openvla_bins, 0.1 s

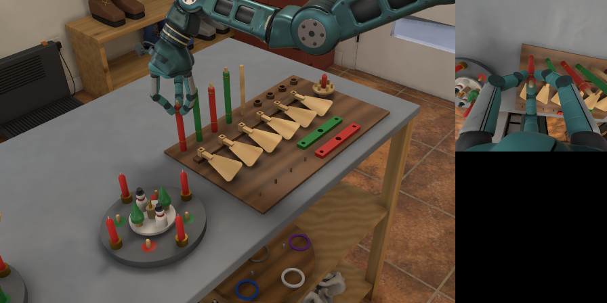R -113 -102 1075, 5 80 60, 90 -30 32, 12, tips 0 -14 153, 13 7 154, -13 7 154. Base. Camera 690, -5 -80 -60

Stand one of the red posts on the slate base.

128 125 125 128 128 128 0 128 135 122 119 124 119 137 124 119 128 128 128
